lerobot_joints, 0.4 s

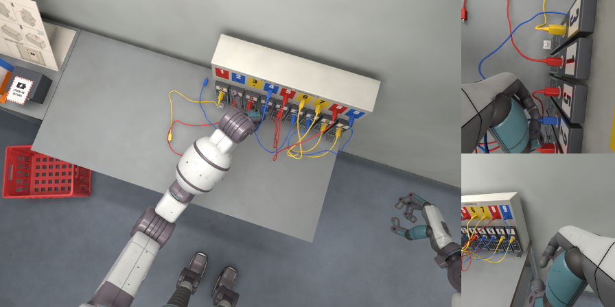R joints 39 71 -35 97 99 -49 19, 650 -403 263, -9 59 -80, 100 5 -7, 13, tips 24 35 133, 26 82 135, 9 55 93. L joints 38 7 -16 87 21 -92 152, 800 88 125, 64 -57 -52, 30 -43 85, 0, tips 22 -47 132, 29 -62 133, 9 -56 79. Torso joints 567. Base. Camera 463 57 1286, 14 7 -99, 43 -90 -1
{"right_j1.pos": 39.2, "right_j2.pos": 70.8, "right_j3.pos": -35.3, "right_j4.pos": 96.8, "right_j5.pos": 98.8, "right_j6.pos": -49.1, "right_j7.pos": 18.9, "right_grip.pos": 11, "right_thumb_x.pos": 24.4, "right_thumb_y.pos": 34.8, "right_thumb_z.pos": 133.1, "right_index_x.pos": 25.7, "right_index_y.pos": 81.8, "right_index_z.pos": 135.1, "right_middle_x.pos": 8.8, "right_middle_y.pos": 54.5, "right_middle_z.pos": 93.0, "left_j1.pos": 37.9, "left_j2.pos": 7.5, "left_j3.pos": -16.4, "left_j4.pos": 86.6, "left_j5.pos": 20.8, "left_j6.pos": -91.9, "left_j7.pos": 152.0, "left_grip.pos": 0, "left_thumb_x.pos": 22.3, "left_thumb_y.pos": -47.4, "left_thumb_z.pos": 132.0, "left_index_x.pos": 28.6, "left_index_y.pos": -61.9, "left_index_z.pos": 132.9, "left_middle_x.pos": 8.6, "left_middle_y.pos": -55.8, "left_middle_z.pos": 79.3, "t1.pos": 566.8, "forward.pos": 0.0, "left.pos": 0.0, "turn_left.pos": 0.0}

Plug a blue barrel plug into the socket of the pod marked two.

{"right_j1.pos": 39.2, "right_j2.pos": 70.8, "right_j3.pos": -35.3, "right_j4.pos": 96.9, "right_j5.pos": 98.8, "right_j6.pos": -49.1, "right_j7.pos": 18.9, "right_grip.pos": 11, "right_thumb_x.pos": 24.5, "right_thumb_y.pos": 34.9, "right_thumb_z.pos": 133.1, "right_index_x.pos": 25.3, "right_index_y.pos": 82.5, "right_index_z.pos": 134.9, "right_middle_x.pos": 8.0, "right_middle_y.pos": 54.2, "right_middle_z.pos": 92.8, "left_j1.pos": 37.9, "left_j2.pos": 8.0, "left_j3.pos": -17.1, "left_j4.pos": 86.9, "left_j5.pos": 21.1, "left_j6.pos": -91.7, "left_j7.pos": 152.8, "left_grip.pos": 8, "left_thumb_x.pos": 24.3, "left_thumb_y.pos": -34.5, "left_thumb_z.pos": 134.3, "left_index_x.pos": 26.0, "left_index_y.pos": -81.8, "left_index_z.pos": 134.9, "left_middle_x.pos": 8.6, "left_middle_y.pos": -54.9, "left_middle_z.pos": 92.5, "t1.pos": 567.0, "forward.pos": 0.1, "left.pos": 0.0, "turn_left.pos": 0.0}
